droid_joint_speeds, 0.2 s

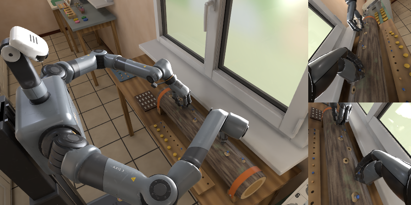R joints 56 66 -54 89 95 -56 -19, 654 -254 1032, -5 -1 -100, 67 74 -3, 10, tips 16 34 124, 25 60 125, 6 60 124, -13 41 67. L joints 62 50 -63 101 73 -51 3, 614 26 1030, 5 0 -100, -52 86 -2, 11, tips 17 -33 123, 25 -60 125, 6 -61 125, -13 -40 67. Torso joints 739. Base. Camera 197 -682 1802, 26 69 -67, 90 -43 -10

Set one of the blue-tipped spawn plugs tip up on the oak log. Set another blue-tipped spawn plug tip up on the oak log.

[0.04, 0.05, 0.04, 0.05, 0.02, -0.07, 0.04, 0.86, 0.000, 0.000, 0.000, 0.000, 0.000, 0.000, 0.000, 0.000, 0.000, 0.000, 0.000, 0.000, 0.04, 0.04, 0.05, 0.05, 0.05, -0.07, 0.02, 0.86, 0.000, 0.000, 0.000, 0.000, 0.000, 0.000, 0.000, 0.000, 0.000, 0.000, 0.000, 0.000, 0.000, 0.000, 0.000, 0.00]
